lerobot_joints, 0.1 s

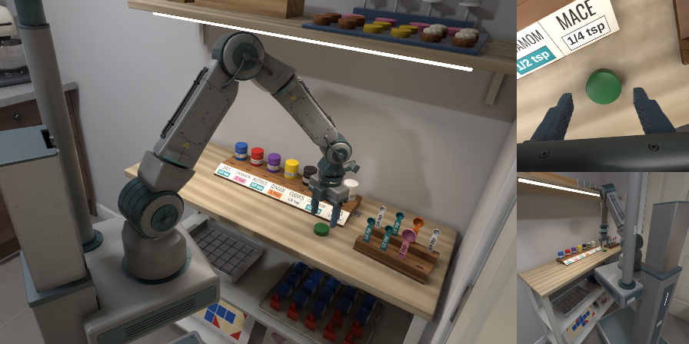R joints -10 32 -24 110 19 42 -29, 531 -81 894, 1 -1 -100, 7 -100 1, 66. Torso joints 496. Base. Camera -134 -684 1544, 50 71 -50, 84 -55 6
{"j1.pos": -9.6, "j2.pos": 31.5, "j3.pos": -24.4, "j4.pos": 110.0, "j5.pos": 18.6, "j6.pos": 41.8, "j7.pos": -29.2, "grip.pos": 60, "t1.pos": 495.7, "forward.pos": 0.0, "left.pos": 0.0, "turn_left.pos": 0.0}

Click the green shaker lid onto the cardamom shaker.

{"j1.pos": -9.5, "j2.pos": 32.1, "j3.pos": -24.2, "j4.pos": 109.9, "j5.pos": 18.8, "j6.pos": 41.4, "j7.pos": -29.3, "grip.pos": 60, "t1.pos": 495.6, "forward.pos": 0.0, "left.pos": 0.0, "turn_left.pos": 0.0}
